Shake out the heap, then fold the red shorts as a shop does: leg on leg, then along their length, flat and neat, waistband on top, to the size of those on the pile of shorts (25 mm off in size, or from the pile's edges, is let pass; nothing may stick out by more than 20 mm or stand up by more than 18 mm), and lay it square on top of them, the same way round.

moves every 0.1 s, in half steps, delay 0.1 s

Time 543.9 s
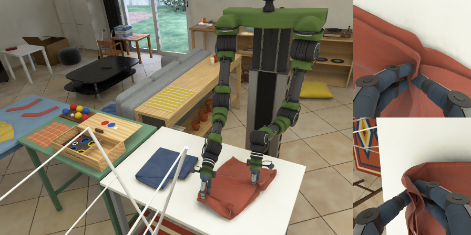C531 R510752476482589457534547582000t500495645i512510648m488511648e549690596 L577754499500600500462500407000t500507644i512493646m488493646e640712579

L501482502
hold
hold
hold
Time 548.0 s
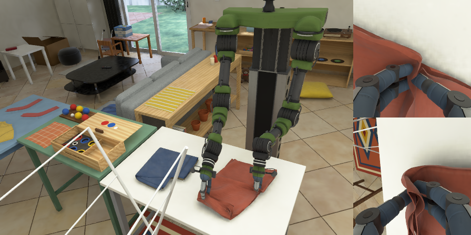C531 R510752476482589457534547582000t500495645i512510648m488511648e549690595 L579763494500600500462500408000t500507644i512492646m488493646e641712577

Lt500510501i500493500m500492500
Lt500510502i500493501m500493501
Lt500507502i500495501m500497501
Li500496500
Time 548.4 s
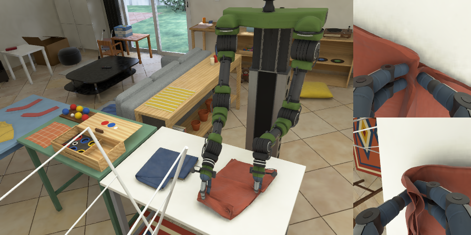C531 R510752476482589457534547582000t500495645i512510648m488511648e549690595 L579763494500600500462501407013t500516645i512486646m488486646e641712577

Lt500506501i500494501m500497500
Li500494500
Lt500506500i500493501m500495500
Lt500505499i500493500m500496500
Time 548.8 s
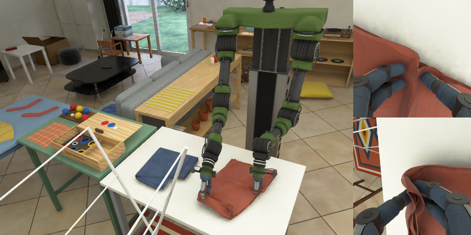C531 R510752476482589457534547582000t500495645i512510648m488511648e549690596 L579763494500600500462500407023t500522646i512480646m488483646e641712577

L501498502
Lm500498500
Lt500504500i500495500m500496500
Lm500496500
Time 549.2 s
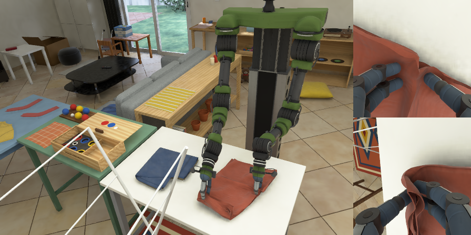C531 R510752476482589457534547582000t500495645i512510648m488511648e549690596 L579763494500600500462500407031t500526645i512475646m488480646e641712577

Lt500506500i500493500m500494500
Lt500505500i500498500
Lt500507500i500498500m500494500
Lt500506500m500495500
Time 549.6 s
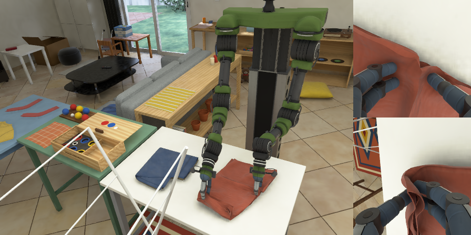C531 R510752476482589457534547582000t500495645i512510648m488511648e549690596 L579763494500600500462500407042t500531645i512471646m488474646e641712577

Lt500508500i500497500m500493500
Lm500495500
Lt500506500i500496500m500495500
Lm500497500
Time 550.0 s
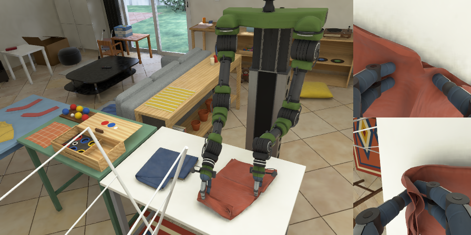C531 R510752476482589457534547582000t500495645i512510648m488511648e549690596 L579763494500600500462500407053t500538645i512468646m488468646e641712577

Lt500502500
Lt500498500i500503500m500503500
Lt500490499i500508499m500508499
Lt500483498i500512498m500512498
Lt500484497i500512498m500512498
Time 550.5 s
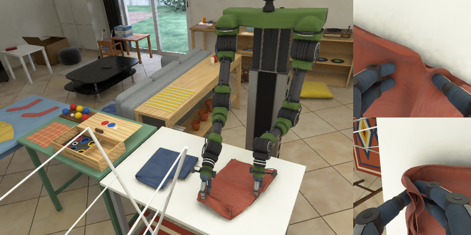C531 R510752476482589457534547582000t500495645i512510648m488511648e549690596 L579763494500600500462500407045t500534645i512472646m488471646e641712577

Lt500491499
Li500505500m500505500
Lt500501501i500502501m500502501
Lt500502501
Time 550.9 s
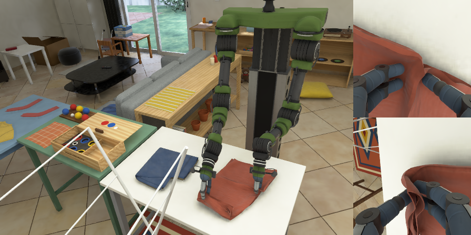C531 R510752476482589457534547582000t500495645i512510648m488511648e549690596 L579763494500600500462500407025t500523644i512482645m488481645e641712577

Lt500502501i500500501m500500501
Lm500499501
L501484502i500499501
L501466502t500501501
L501448502
L501438502i500496500m500496500
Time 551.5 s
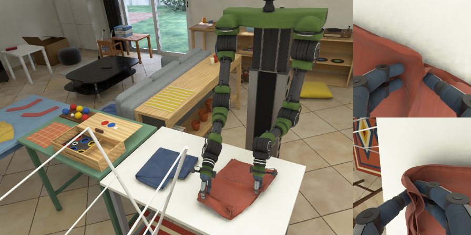C531 R510752476482589457534547582000t500495645i512510648m488511648e549690596 L579761494500600500462500407027t500525645i512481646m488480646e641712577

L503438505498498501500t500509501i500487500m500487500
L506444508498494501500t500510500i500486500m500486500
L513450514496492502500m500490500
L522454523496490502500t500504500
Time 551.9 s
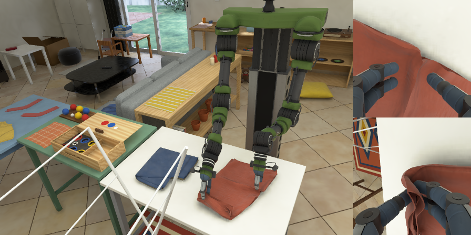C531 R510752476482589457534547582000t500495645i512510648m488511648e549690596 L580753494500600500463500407044t500531645i512471647m488471646e641712577

L533458533496488500500
L544460543496488500500
L556464553496488500500
L564466561496488502500
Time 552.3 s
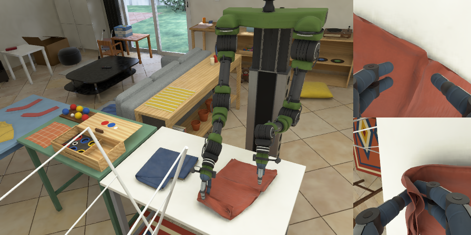C531 R510752476482589457534547582000t500495645i512510648m488511648e549690596 L585745499499600497469497405052t500535645i512466647m488466646e645714582

L572472568496488502500
L577476575496488502500
L580482577497488499500
L584484580497488499500
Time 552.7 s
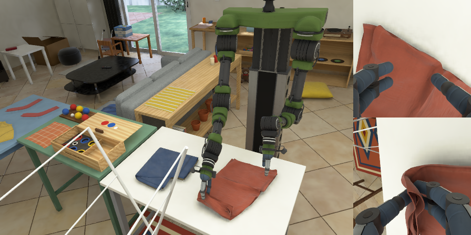C531 R510752476482589457534547582000t500495645i512510648m488511648e549690595 L596741509498600495475494403052t500535645i512466647m488466646e654716593

L580488577497490499500
L576492573498492501500
L559496556498494501500
hold
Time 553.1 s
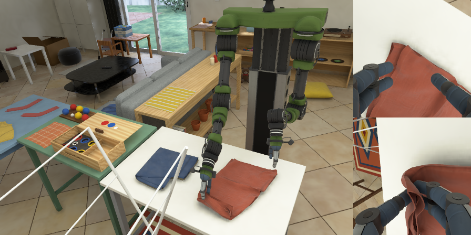C531 R511752476482589457534547582000t500495645i512510648m488511648e549690595 L608740520498600493480493402052t500535645i512466647m488466646e664717605

L517498517
hold
hold
hold
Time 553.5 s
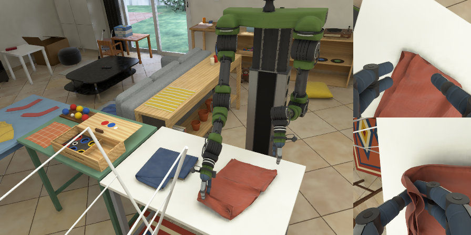C531 R510752476482589457534547582000t500495645i512510648m488511648e549690595 L611739523498600493482493402052t500535645i512466647m488466646e666716607

hold
L488504497502500499500t500503500i500497500m500497500
L473508489t500504500i500496500m500495500
L458514480504502498500t500505500i500495500m500494500
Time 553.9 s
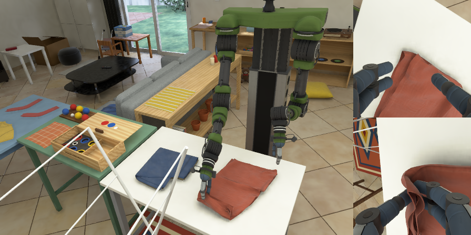C531 R511752476482588457534547582000t500495645i512510648m488511648e549690595 L610740522499600493482493402056t500537645i512464647m488464646e665716606

L449516475504504498500m500496500
L443520472504504498500t500505500i500494500m500495500
L439522469504504500500i500496500
L437524465504504500500t500506500i500494500m500494500
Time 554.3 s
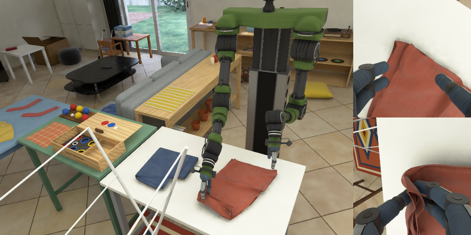C531 R510752476482589457534547582000t500495645i512510648m488511648e549690595 L601743518500600496480496402067t500542645i512458647m488459646e659717599

L437526463504504500500t500504500i500496500m500496500
L433528461504506500500t500506500i500494500m500494500
L432528459t500504500i500496500m500496500
L432530459504504498500t500504500i500496500m500496500
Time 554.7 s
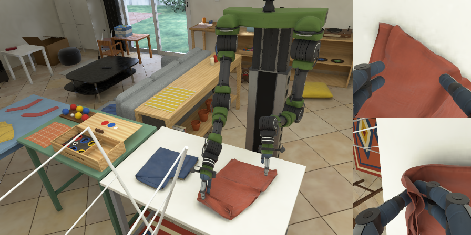C531 R510752476482589457534547582000t500495645i512510648m488511648e549690595 L593747513500600498478498403077t500548645i512453647m488453646e654716593

L434530458504504498500i500497500
L435528455t500502500m500498500
L438528456
L450530464
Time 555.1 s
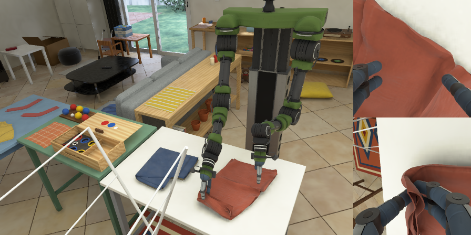C531 R510752476482589457534547582000t500495645i512510648m488511648e549690595 L582752506501600500476501403083t500551646i512450647m488451646e646714585

L464536475
L478542486
L489546494
L495536498
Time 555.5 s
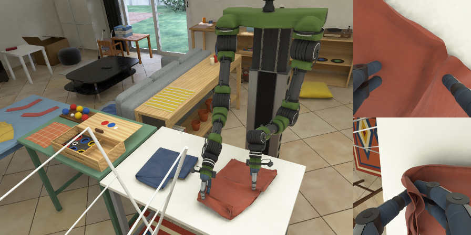C531 R510752476482589457534547582000t500495645i512510648m488511648e549690596 L576759502501600500475501403084t500551646i512450647m488450646e640712580

hold
L501508502
hold
hold
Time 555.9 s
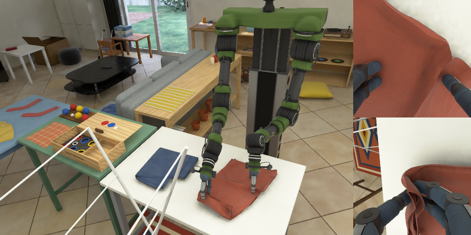C531 R510752476482589457534547582000t500495645i512510648m488511648e549690596 L576762502501600500475500403084t500551646i512450647m488450646e640712580

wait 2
L501500502
hold
L501502502
hold
L501502502
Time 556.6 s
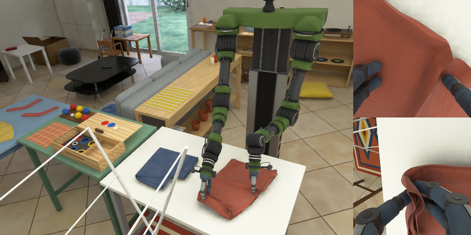C531 R510752476482589457534547582000t500495645i512510648m488511648e549690596 L576762502501600500475500403084t500551646i512450647m488450646e641712580

hold
L501502502
hold
L501502502
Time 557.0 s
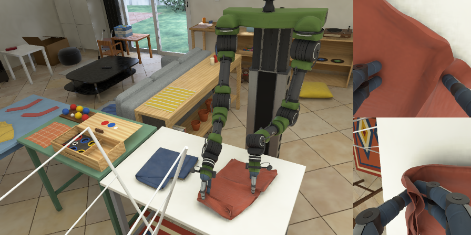C531 R510752476482589457534547582000t500495645i512510648m488511648e549690596 L576762502501600500475500403084t500551646i512450647m488450646e641712580

Lt500503500i500497500m500497500
hold
L501500502
hold
L501502502t500504500i500496500m500496500
hold
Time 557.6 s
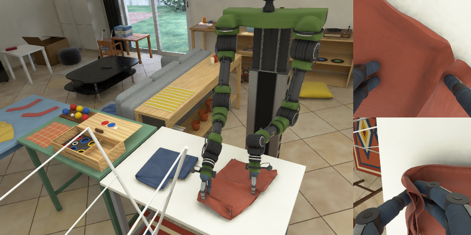C531 R510752476482589457534547582000t500495645i512510648m488511648e549690596 L576763501501600500475500403089t500554646i512448647m488448647e641712581

L500502504t500504500i500496500m500496500
L500502504t500504500i500496500m500496500
L501502506t500504500i500496500m500496500
L501500506t500505500i500495500m500495500
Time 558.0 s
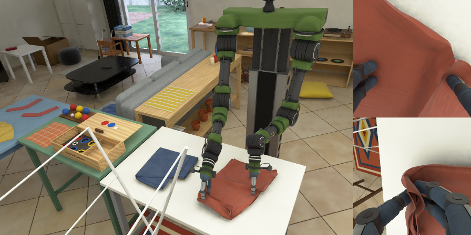C531 R510752476482589457534547582000t500495645i512510648m488511648e549690596 L576763502501600500475500403098t500558646i512443647m488443647e641713581

L503500507t500504500i500495500m500495500
L503500507t500507500i500493500m500492500
L503500507t500506499i500493499
L502500508t500508499i500491499m500493499
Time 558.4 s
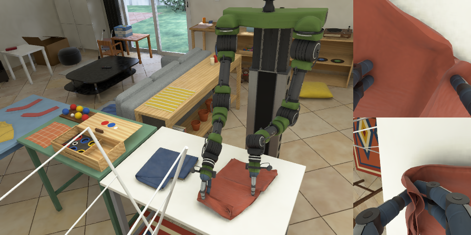C531 R510752476482589457534547582000t500495645i512510648m488511648e549690596 L576764502501600500475500403109t500564646i512437647m488437647e641713581

L502500508t500508499i500491499m500493499
L502500508t500509499i500495500m500492499
L502500508t500507499
L502500508t500507499i500499500m500497500
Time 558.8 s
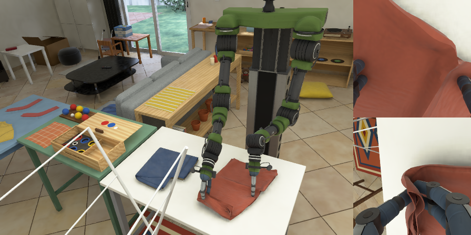C531 R510752476482589457534547582000t500495645i512510648m488511648e549690596 L577764503501600500475500403126t500575644i512427646m488427646e642713582

L502500508m500500501
L502500508t500501500i500498500
hold
L503502505t500496501
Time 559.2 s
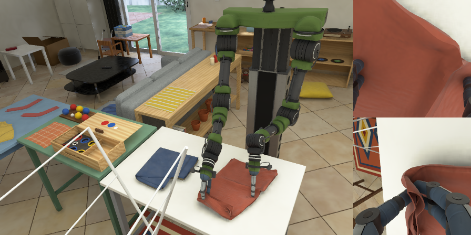C531 R510752476482589457534547582000t500495645i512510648m488511648e549690595 L577764504501600500475500403126t500581644i512426646m488426646e642713582

L503500505t500496501
Lt500496502
L502500504t500496501
Li500500501
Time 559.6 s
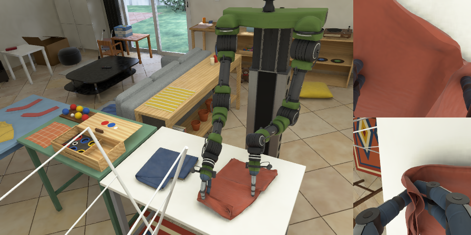C531 R510752476482589457534547582000t500495645i512510648m488511648e549690595 L577764505501600500475500403126t500577645i512426646m488426647e642713583

Lt500497501
hold
Li500501500
L501496502t500494501i500505500m500504500
L501486502t500493503i500506502m500505502
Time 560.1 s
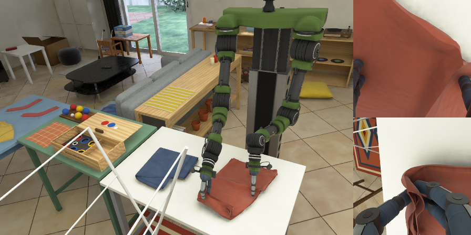C531 R510752476482589457534547582000t500495645i512510648m488511648e549690595 L577764505501600500475500403126t500575646i512426647m488426647e642713583

L501474502t500480505i500516504m500515504
L499470498t500467505i500525505m500525505
L497474493t500467503i500525504m500525504
L497484488t500476499i500518501m500519501
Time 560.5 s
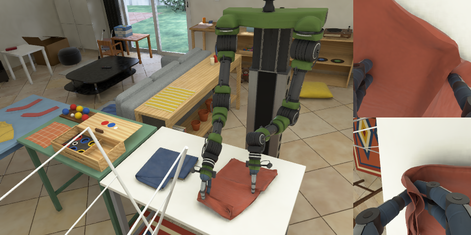C531 R510752476482589457534547582000t500495645i512510648m488511648e549690595 L577761505501600500475500403097t500555651i512441651m488441651e642713583

L496490486t500489497i500510498m500510499
L498496486t500524494i500483494m500484494
L498498486t500512496i500498495m500498495
L498500486t500513496i500495496m500495496
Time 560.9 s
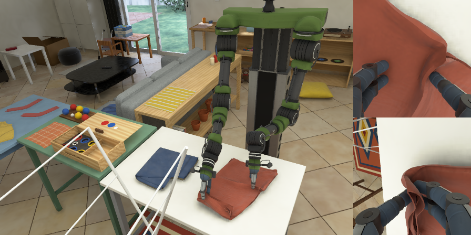C531 R510752476482589457534547582000t500495645i512510648m488511648e549690596 L576760502501600500475500403077t500545648i512451649m488451649e641713581

L496502486m500500498
L496506486t500503499i500497499
L498508490
L499510494
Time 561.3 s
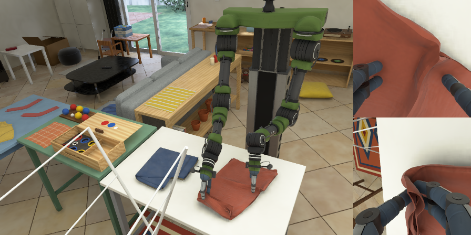C531 R510752476482589457534547582000t500495645i512510648m488511648e549690596 L576760500501600500475500403083t500551645i512451647m488450647e639712579

L499510498
L500510500
L501508502
hold
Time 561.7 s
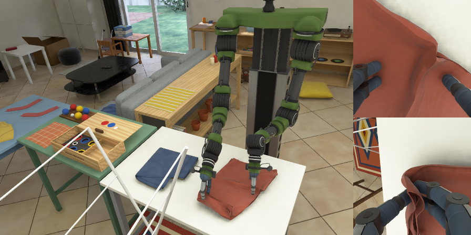C531 R510752476482589457534547582000t500495645i512510648m488511648e549690596 L575762499501600500475500403084t500551645i512450646m488450646e639712579

hold
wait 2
L501500502
L501502502
L501504502
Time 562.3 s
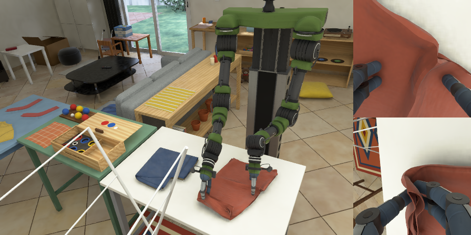C531 R510752476482589457534547582000t500495645i512510648m488511648e549690596 L576763499501600500475500403084t500551645i512450646m488450646e639712579

L501506502
L501506502
L501506502
L501506502
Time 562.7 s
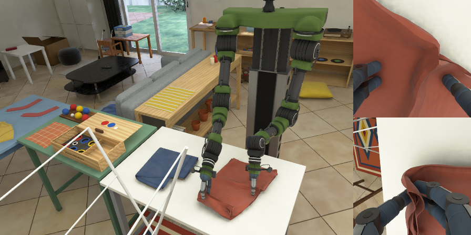C531 R510752476482589457534547582000t500495645i512510648m488511648e549690596 L576764499501600500475500403084t500551645i512450646m488450646e639712579

hold
Lt500504500i500497500m500497500
Li500496500m500496500
Lt500504500
Lt500503500i500497500m500496500
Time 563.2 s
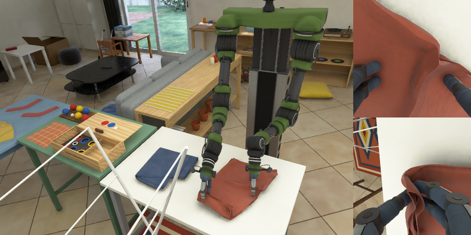C531 R510752476482589457534547582000t500495645i512510648m488511648e549690595 L576764499501600500475500403088t500553645i512448646m488449646e639712579

Lt500506500i500494500m500493500
L502504504t500506500i500493500
Lt500505500m500494500
hold
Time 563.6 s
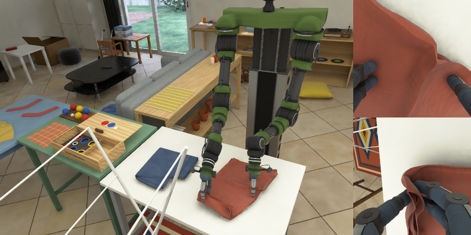C531 R510752476482589457534547582000t500495645i512510648m488511648e549690595 L575764499501600500475500403099t500559646i512443647m488444647e639712579

Lt500505500i500494500m500493500
Lm500493500
L503504505t500507499i500492499m500490499
L502504508i500493499
L502504510t500508499i500491499m500490499
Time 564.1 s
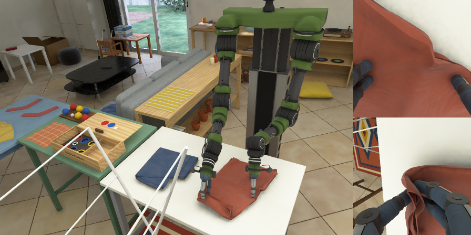C531 R510752476482589457534547582000t500495645i512510648m488511648e549690595 L576764499501600500476500403113t500565645i512435646m488436647e639712579

L502504510m500492499
L502504510t500508499i500492499m500491498
L502502510m500494499
L502502510t500507499i500493499m500492498
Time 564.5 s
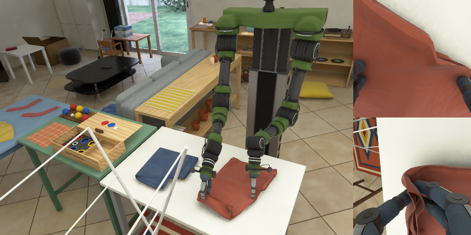C531 R510752476482588457534547582000t500495645i512510648m488511648e549690595 L576764500501600500476500403126t500572644i512428646m488428646e640712580

L502504508t500505500i500496500m500495500
L502504508t500506499i500495499m500495499
L502502508t500503500i500497500m500498500
L502504510i500498500m500500501
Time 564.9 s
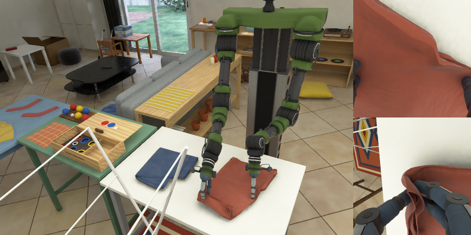C531 R510752476482589457534547582000t500495645i512510648m488511648e549690595 L576765501501600500475500403126t500580644i512422645m488420644e640712580

L502502510t500499501i500500501m500502502
L502504510t500498501i500502501m500503502
Lt500497501i500503501m500504501
Lt500496502m500504501
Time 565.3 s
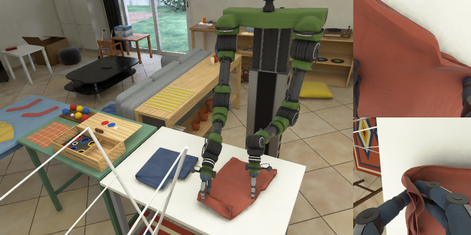C531 R510752476482589457534547582000t500495645i512510648m488511648e549690595 L576764502501600500475500403126t500580644i512423646m488422646e641713581

L503504507t500496502i500503501m500504501
Lt500495502m500504501
Lt500494501i500503501m500504501
Li500503501m500504501
